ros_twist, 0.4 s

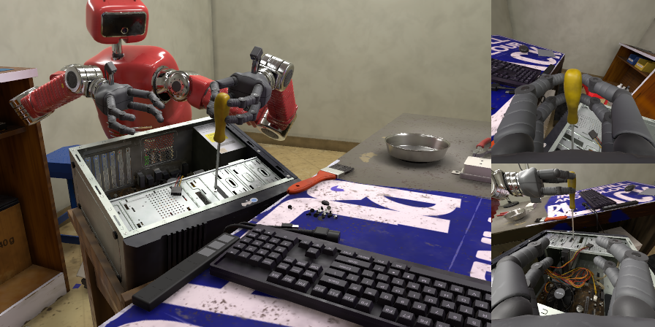R 584 411 867, 22 93 -31, 96 -27 -13, 70, tips 18 -43 146, 18 43 147, -18 43 147, -18 -43 147. L 654 652 921, 98 -9 -17, -5 -98 21, 20, tips 18 17 146, 18 -18 145, -18 -16 145, -18 17 146. Camera 1417 1043 1104, -86 -39 -33, -41 91 -2

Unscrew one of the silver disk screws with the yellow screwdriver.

right_twist: {linear: {x: 0.000, y: 0.000, z: 0.000}, angular: {x: 0.00, y: 0.00, z: 0.00}}
right_gripper: {position: 0.071}
right_thumb: {thumb_x: 0.000, thumb_y: 0.000, thumb_z: 0.000}
right_index: {index_x: 0.000, index_y: 0.000, index_z: 0.000}
right_middle: {middle_x: 0.000, middle_y: 0.000, middle_z: 0.000}
right_ring: {ring_x: 0.000, ring_y: 0.000, ring_z: 0.000}
left_twist: {linear: {x: -0.003, y: -0.002, z: -0.012}, angular: {x: 0.09, y: 0.09, z: 0.37}}
left_gripper: {position: 0.005}
left_thumb: {thumb_x: -0.003, thumb_y: -0.002, thumb_z: -0.001}
left_index: {index_x: 0.000, index_y: 0.000, index_z: 0.000}
left_middle: {middle_x: 0.000, middle_y: 0.000, middle_z: 0.000}
left_ring: {ring_x: 0.000, ring_y: 0.000, ring_z: 0.000}
